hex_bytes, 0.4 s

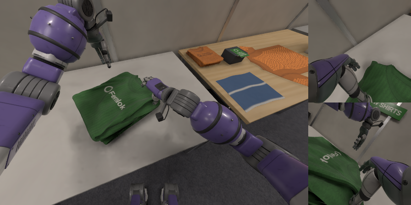R -25 377 326, -28 88 39, -51 -48 72, 85, tips 15 -3 124, 21 97 125, 4 97 125, -12 97 121. L -223 294 455, 15 94 -31, 35 -35 -87, 85, tips 15 3 124, 21 -97 125, 4 -97 126, -12 -97 122. Base. Head 0 54. Camera 1273, 0 81 59, 100 0 0

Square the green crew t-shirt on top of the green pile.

8008008008008008001A9800800800800800800800800800800800800A0272B91170090952D1DB800800800800800800800800800800800800800800800800800
